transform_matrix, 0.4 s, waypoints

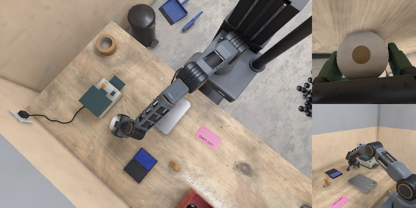R 679 -193 920, 21 -56 -80, 93 38 -1, 85. Camera 605 3 1967, -13 -11 -99, -65 76 0
matrix: -0.309 0.926 0.215 0.679 0.739 0.376 -0.559 -0.193 -0.599 -0.014 -0.801 0.920; gripper: 0.085

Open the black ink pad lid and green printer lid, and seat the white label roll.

matrix: -0.309 0.927 0.214 0.679 0.739 0.376 -0.559 -0.193 -0.599 -0.015 -0.801 0.923; gripper: 0.094
